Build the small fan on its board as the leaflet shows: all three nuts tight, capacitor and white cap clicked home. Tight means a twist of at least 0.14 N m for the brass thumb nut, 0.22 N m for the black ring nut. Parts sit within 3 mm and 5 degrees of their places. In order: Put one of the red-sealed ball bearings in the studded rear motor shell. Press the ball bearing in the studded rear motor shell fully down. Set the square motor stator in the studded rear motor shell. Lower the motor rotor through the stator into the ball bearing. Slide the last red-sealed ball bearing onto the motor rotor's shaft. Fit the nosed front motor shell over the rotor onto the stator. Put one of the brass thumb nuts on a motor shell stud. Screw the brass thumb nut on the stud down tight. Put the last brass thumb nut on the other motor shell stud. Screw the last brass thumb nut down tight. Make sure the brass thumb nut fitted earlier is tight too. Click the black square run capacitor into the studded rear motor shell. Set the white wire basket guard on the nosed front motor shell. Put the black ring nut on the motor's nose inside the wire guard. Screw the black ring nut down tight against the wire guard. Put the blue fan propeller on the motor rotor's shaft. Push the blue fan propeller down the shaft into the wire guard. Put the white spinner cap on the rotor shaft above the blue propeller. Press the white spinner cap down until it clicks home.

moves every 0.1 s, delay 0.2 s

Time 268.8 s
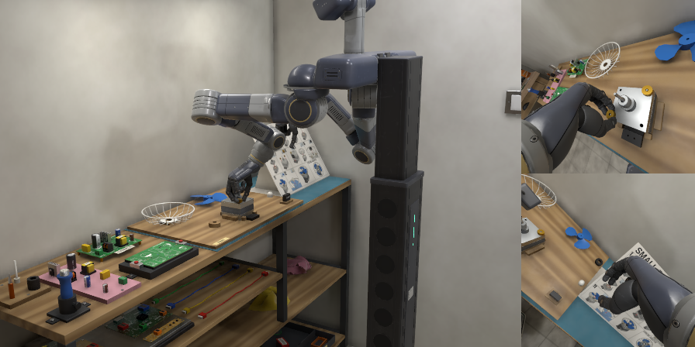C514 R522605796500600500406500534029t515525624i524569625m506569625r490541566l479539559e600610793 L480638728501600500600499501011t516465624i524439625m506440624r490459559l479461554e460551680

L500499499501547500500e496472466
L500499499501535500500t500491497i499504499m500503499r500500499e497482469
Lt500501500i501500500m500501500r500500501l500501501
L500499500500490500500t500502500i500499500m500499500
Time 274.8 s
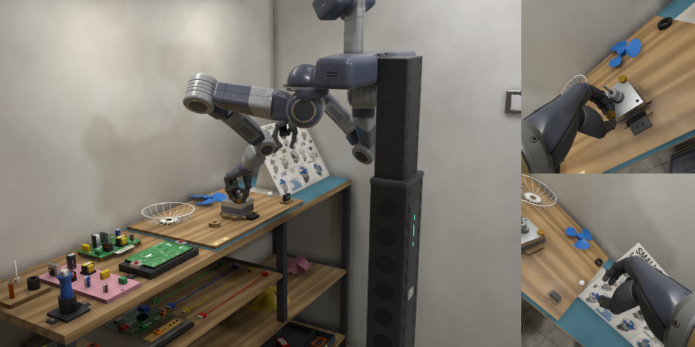C514 R522605796500600500406500534029t515525624i524569625m506569625r490541566l479539559e600610793 L480638728501600500587499450015t514468624i524438625m506439624r490457556l478458551e458543669

L501500499499452500500
L501500498499453500500e508526520
L501500498499453500500
L501499499499457501500t501498501i500502501m501502501r500503510l501503509e507517513
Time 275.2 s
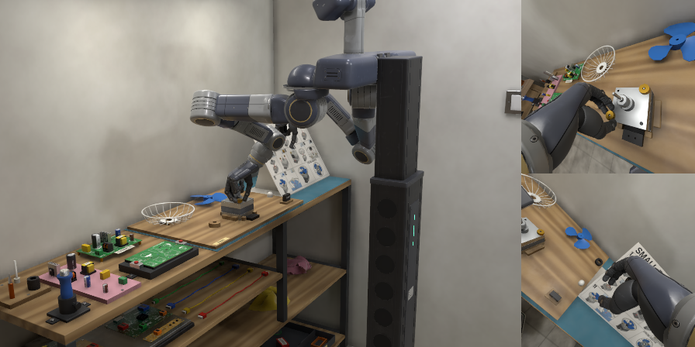C514 R522605796500600500406500534029t515525624i524569625m506569625r490541566l479539559e600610793 L480638729501600500598499520017t514469624i524437625m506437624r490457556l478458551e460556681

L501500499500475501500i500503501m501503501e504503509
L500500499500498500500t501500500i500499500m500499500
L500499499500522500500t501493497i499503498m500503498r500500501l500499500
L500500499501539500500t501485495i499506497m500506497r500500497l501500497e494481491
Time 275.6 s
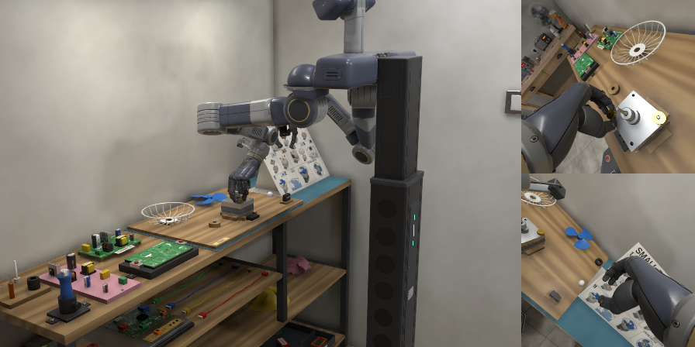C514 R522605796500600500406500534029t515525624i524569625m506569625r490541566l479539559e600610793 L480638729500600500571500571015t515468624i524437626m506438625r490460564l479461558e463562687

L500499499501546500500t502481493i499509497m500509496l501500497
L500499499500548500500r500500497l501499497e492474482
L500499499500547500500r500500497l501499497
L500499500501547500500t501483494e493472472
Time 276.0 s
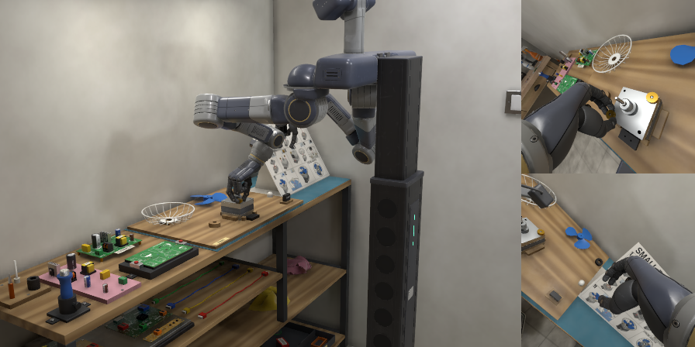C514 R522605796500600500406500534029t515525624i524569625m506569625r490541566l479539559e600610793 L480638729501600500596499528012t516466623i524439624m506439624r490460563l479461557e461555683

L500499500501547500500r500499497l500500498e495469469
L500499500501543500500t500487496i499505499m500506498r500500498
L500499500500525500500t500495499i500502500m500502500r500500501l501500500e498491476
L501499500500503500500t500501500i500499500m500499500l500500501
